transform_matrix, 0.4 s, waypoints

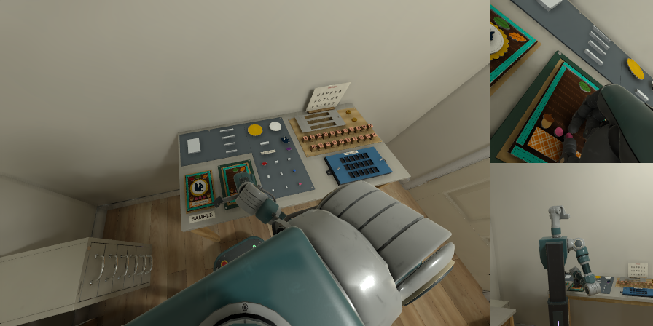R 334 -130 5, 0 0 -100, 97 -26 0, 1, tips 17 34 106, 19 56 108, 6 44 68, -10 42 60, -22 40 54. Base. Head -28 60. Camera 109 -34 666, 44 -23 -87, -46 -89 0
matrix: 0.259 0.966 0.004 0.334 0.966 -0.259 -0.001 -0.130 0.000 0.004 -1.000 0.005; gripper: 0.001; thumb: 0.017 0.034 0.106; index: 0.019 0.056 0.108; middle: 0.006 0.044 0.068; ring: -0.010 0.042 0.060; little: -0.022 0.040 0.054
base: 0.000 0.000 0.000
head: -0.482 1.055

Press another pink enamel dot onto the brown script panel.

matrix: 0.259 0.964 -0.050 0.321 0.966 -0.259 0.010 -0.127 -0.003 -0.051 -0.999 0.011; gripper: 0.011; thumb: 0.017 0.028 0.107; index: 0.018 0.065 0.108; middle: 0.006 0.043 0.072; ring: -0.010 0.040 0.064; little: -0.022 0.039 0.059
